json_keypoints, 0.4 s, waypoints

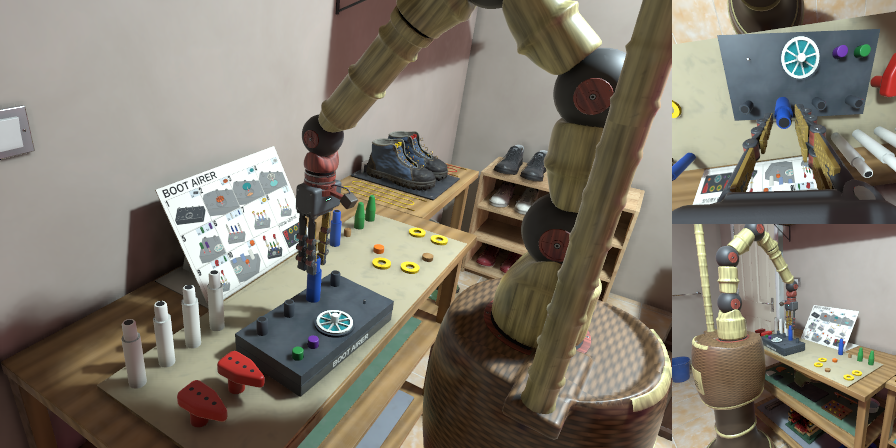R 493 60 167, -1 4 -100, 3 100 4, 36. Camera -84 816 741, 51 -73 -45, -80 -60 6
{"arm": {"points": [494.0, 56.0, 286.9, 492.4, 32.3, 166.0, 493.9, 88.5, 168.0]}}

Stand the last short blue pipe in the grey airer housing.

{"arm": {"points": [501.8, 40.7, 338.7, 500.2, 16.9, 217.8, 501.7, 73.1, 219.8]}}
